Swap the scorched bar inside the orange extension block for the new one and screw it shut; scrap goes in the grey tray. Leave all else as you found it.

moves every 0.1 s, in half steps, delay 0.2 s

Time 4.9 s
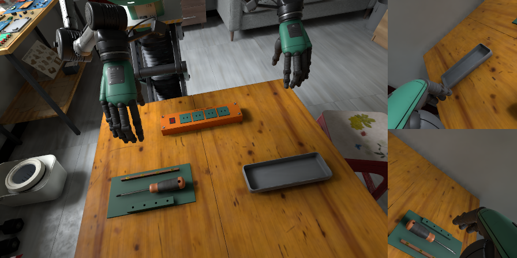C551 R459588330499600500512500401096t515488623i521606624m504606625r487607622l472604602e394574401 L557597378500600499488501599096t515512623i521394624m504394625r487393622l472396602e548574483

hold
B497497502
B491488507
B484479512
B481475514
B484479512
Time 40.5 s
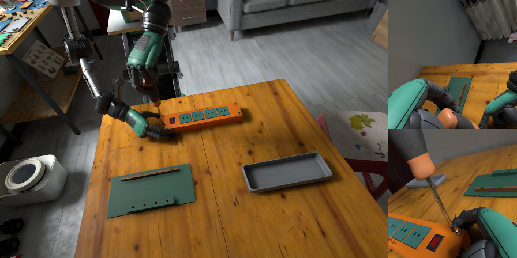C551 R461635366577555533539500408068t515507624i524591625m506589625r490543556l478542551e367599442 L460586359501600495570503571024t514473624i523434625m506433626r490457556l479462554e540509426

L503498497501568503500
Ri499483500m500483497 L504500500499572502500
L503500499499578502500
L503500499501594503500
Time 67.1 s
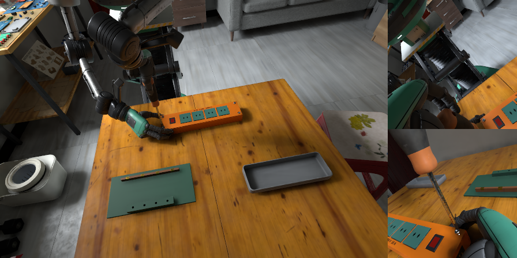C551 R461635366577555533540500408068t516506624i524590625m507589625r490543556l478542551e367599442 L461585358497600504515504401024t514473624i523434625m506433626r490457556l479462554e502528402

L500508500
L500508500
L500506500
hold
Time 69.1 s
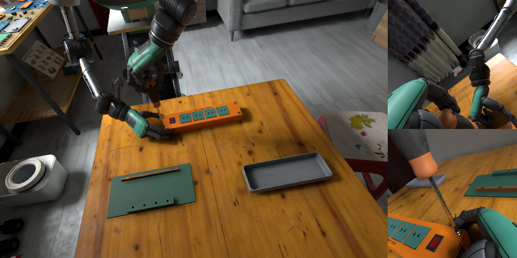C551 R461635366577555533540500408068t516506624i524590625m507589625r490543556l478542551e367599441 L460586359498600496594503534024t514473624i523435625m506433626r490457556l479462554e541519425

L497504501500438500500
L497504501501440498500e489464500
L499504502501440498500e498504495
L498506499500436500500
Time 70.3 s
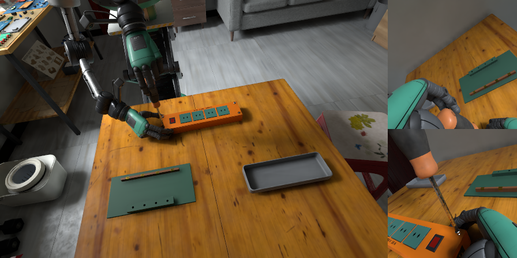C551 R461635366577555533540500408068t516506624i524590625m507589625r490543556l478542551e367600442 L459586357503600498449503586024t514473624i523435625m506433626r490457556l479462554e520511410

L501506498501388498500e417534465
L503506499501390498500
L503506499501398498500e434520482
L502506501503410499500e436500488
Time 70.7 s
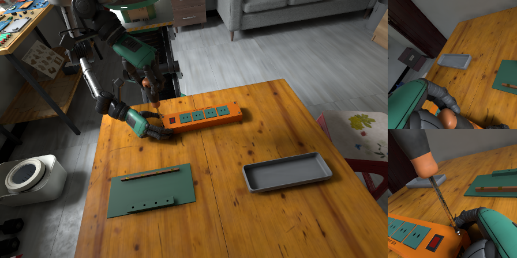C551 R461635366577555533540500408068t516506624i524590625m507589625r490543556l478542551e368599442 L460586357503600502401503517024t514473624i523435625m506433626r490457556l479462554e504517403

L502504501501428498500e449492493
L502504501501446498500e464500494
L502498501500468500500
L502490501500490500500
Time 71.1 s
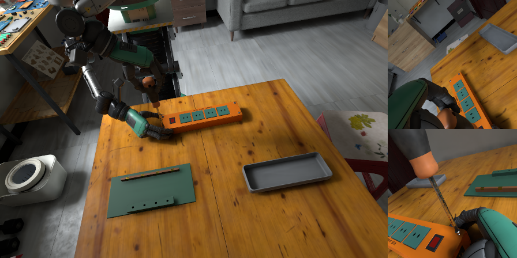C551 R461635366577555533540500408068t516506624i524590625m507589625r490543556l478542551e367599442 L460586357503600504404504474024t514473624i523435625m506433626r490457556l479462554e494516402

L499484502500508500500
L499480502500522500500
L498484506500542500500
L497488507500566500500e528466511
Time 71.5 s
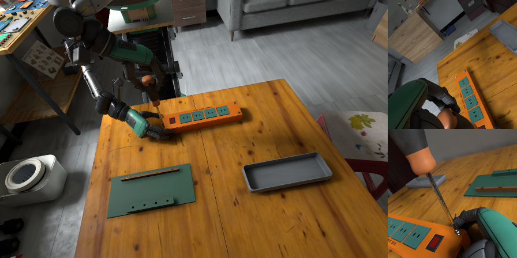C551 R461635366577555533540500408068t516506624i524590625m507589625r490543556l478542551e367599442 L460583357503600504402504479024t514473624i523435625m506433626r490457556l479462554e495515402

L494490510500588500500e542454519
L495490513500604500500e555452524
L496494516502612501500e571466528
L496492516501616503500
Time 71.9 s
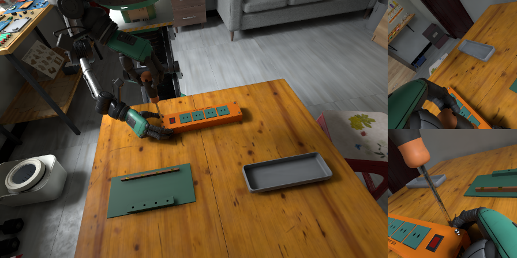C551 R461635366577555533540500408068t516506624i524590625m507589625r490543556l478542551e367599442 L459582359505600501409504542024t514473624i523435625m506433626r490457556l479462554e503507405

L496496516501616503500
L498496516499616502500e600490552
L500498517499616502500e600496561
L500496517499616502500e598506567
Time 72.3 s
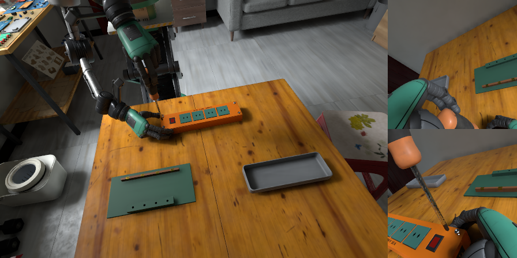C551 R461635366577555533540500408068t516506624i524590625m507589625r490543556l478542551e367599442 L458581362505600498469503595024t514473624i523435625m506433626r490457556l479462554e521503414

L500496515501610503500e586510566
L503500514501604503500e567512559
L502500512500594504500e550510548
L502496507500582504500e529504531
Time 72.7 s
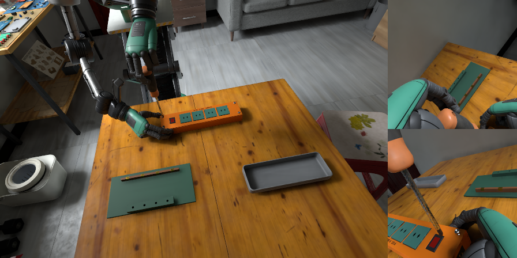C551 R461635366577555533540500408068t516506624i524590625m507589625r490543556l478542551e367599442 L458581366503600496544503590024t514473624i523435625m506433626r490457556l479462554e538504426

L503498503501572503500
L503500503501568503500e521542506
L503500503501570503500
L504500506501572503500
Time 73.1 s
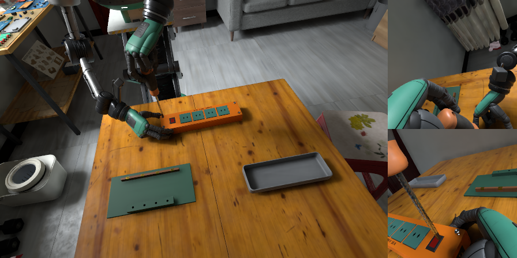C551 R461635366577555533540500408068t516506624i524590625m507589625r490543556l478542551e367599442 L459581367500600496583503556024t514473624i523435625m506433626r490457556l479462554e543507430

L502500505501576503500
L502502507501588503500
L502502507501604503500e463546451
L502502507501614503500
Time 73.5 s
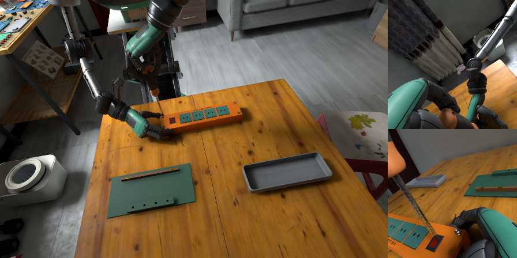C551 R461635366577555533540500408068t516506624i524590625m507589625r490543556l478542551e367599442 L459581368498600496599503511024t514473624i523435625m506433626r490457556l479462554e543520427

L500502506502618501500e425524429
L499506508502616501500
L498504506500612500500e412506439
L500506506500598500500
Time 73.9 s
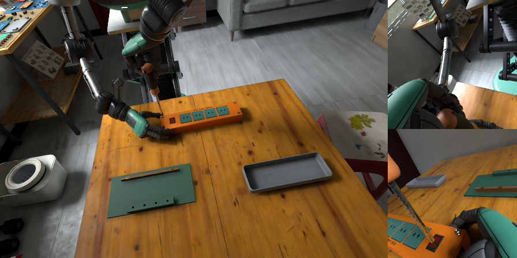C551 R461635366577555533540500408068t516506624i524590625m507589625r490543556l478542551e367599442 L459582370495600500577504436024t514473624i523435625m506433626r490457556l479462554e530526414

L499506504501584498500
L500510504501564496500
L499510502499548497500e460498482
L499508502499528497500e476494490
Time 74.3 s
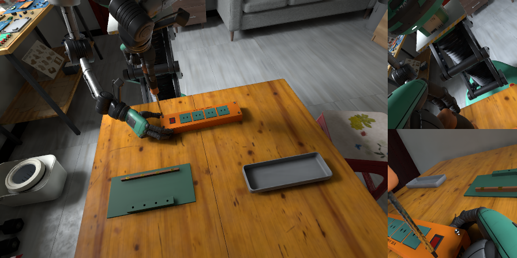C551 R461635366577555533540500408068t516506624i524590625m507589625r490543556l478542551e368599442 L459584371495600503523504403024t514473624i523435625m506433626r490457556l479462554e517527407

hold
hold
hold
L499504502501498498500
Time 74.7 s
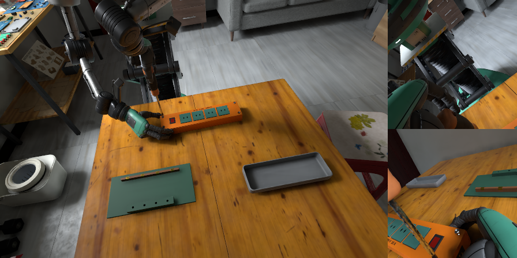C551 R461635366577555533540500408068t516506624i524590625m507589625r490543556l478542551e367599442 L459585371496600503515504401024t514473624i523435625m506433626r490457556l479462554e514526405

L497506503501496498500
L497508501
L499506502
L500508500
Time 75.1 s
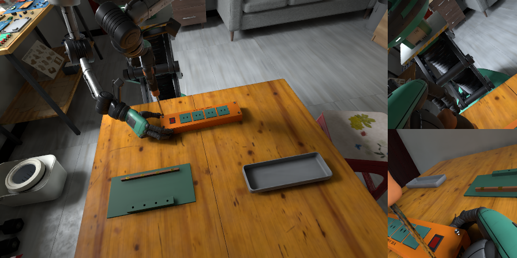C551 R461635366577555533540500408068t516506624i524590625m507589625r490543556l478542551e367599442 L459586371497600503517504401024t514473624i523435625m506433626r490457556l479462554e513527405

L500508500
Rt502530496m499484497 L500506500
hold
hold
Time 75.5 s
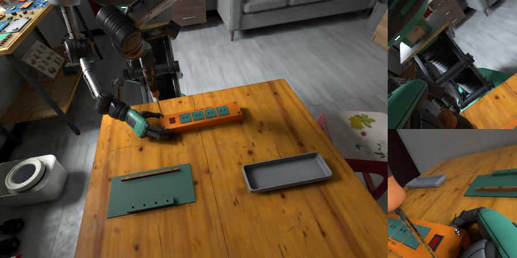C551 R461635366577555533540500408068t515506624i524590625m506589625r490543556l478542551e368599442 L459587371497600503517504401024t514473624i523435625m506433626r490457556l479462554e513528405

L500506500498490499500
L499506502498480499500
L501504503500464500500
L501504503500450500500e542500519
L501504503501434498500
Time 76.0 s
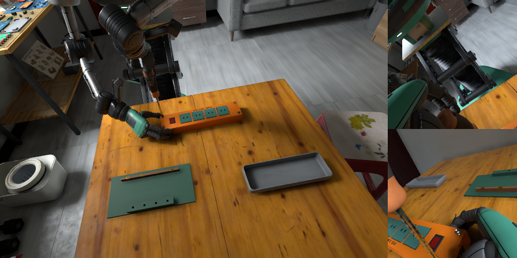C551 R461635366577555533540500408068t515506624i524591625m506589625r490543556l478542551e368599442 L459587371497600502529503404024t514473624i523435625m506433626r490457556l479462554e517528407

L501504503501420498500
L500504504500404500500e580496549
L500504504500394500500
L499504504500390500500e582482569
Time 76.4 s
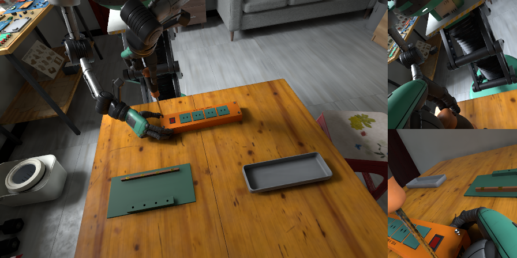C551 R461635366577555533540500408068t515506624i524591625m506589625r490543556l478542551e367599442 L458587371497600501568503426024t514473624i523435625m506433626r490457556l479462554e529528413

L499504502500390500500
L497504501500396500500e554466560
L497504503500404500500e534450546
L497504503500414500500
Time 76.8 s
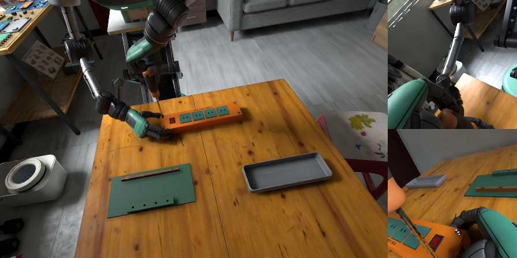C551 R461635366577555533540500408068t515506624i524591625m506589625r490543556l478542551e367599442 L458587372497600498600502493024t514473624i523435625m506433626r490457556l479462554e543523426

L497504501500424500500e503434519
L499504502500434500500e496454509
Re500502500 L499506504500436500500e502490505
L497506503501430498500e509538499
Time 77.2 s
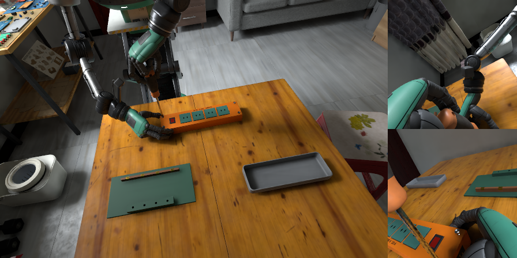C551 R461635366577555533540500408068t515506624i523591625m506589625r490543556l478542551e367599442 L457587372498600497587503548024t514473624i523435625m506433626r490457556l479462554e544511430

L498506499501422498500e504552489
L500506496499412497500
L500506496499402497500
L497506497499392497500
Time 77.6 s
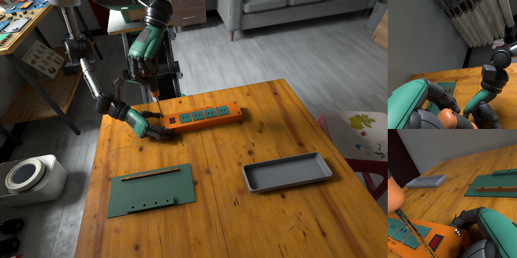C551 R461635366577555533540500408068t515506624i523591625m506589625r490543556l478542551e367599442 L457587372500600497553503584024t514473624i523435625m506433626r490457556l479462554e544518429

L497506497499388497500e423508424
L499506497499388497500e407502424
L501506498499388497500e404502432
L501506498501388498500e401504441
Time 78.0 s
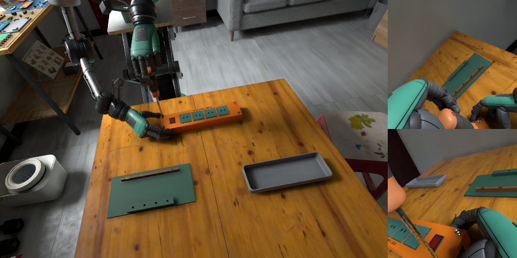C551 R461635366577555533540500408068t515506624i523590625m506589625r490543556l478542551e368599442 L457587370502600497473503596024t514473624i523435625m506433626r490457556l479462554e531519415

L501506498501388496500e401486452
L501506496501388496500e396456465
L503506497501388496500e409466475
L504506500501392498500e429484483
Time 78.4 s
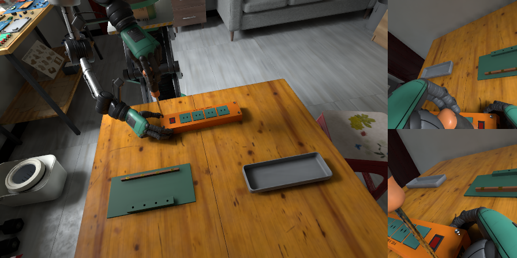C551 R461635366577555533540500408068t515506624i523590625m506589625r490543556l478542551e368599442 L457587370503600499418503558024t514473624i523435625m506433626r490457556l479462554e511516406

L504506500501404498500e447498488
L504504500501420498500e462502492
L501506503503440499500e466480499
L501502503502460501500e452444507
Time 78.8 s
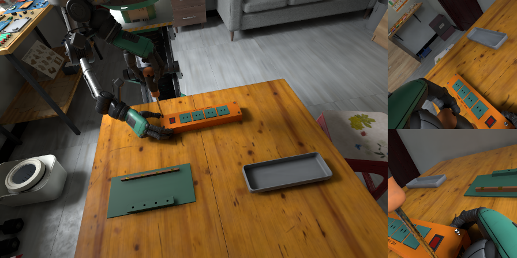C551 R461635366577555533540500408068t515506624i523590625m506589625r490543556l478542551e367599442 L458587370503600502401503485024t514473624i523435625m506433626r490457556l479462554e500513403

L501492498500480500500
L501488498498500499500
L500490500500516500500e498484506
L500492500500534500500
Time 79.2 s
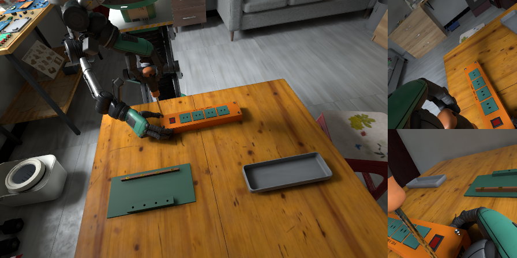C551 R461635366577555533540500408068t515506624i523590625m506589625r490543556l478542551e368598442 L458586370503600503405503469024t514473624i523435625m506433626r490457556l479462554e494506404

L500498500500556500500
L497498501500578500500
L497498503500598500500
L496498505500610500500e569492517
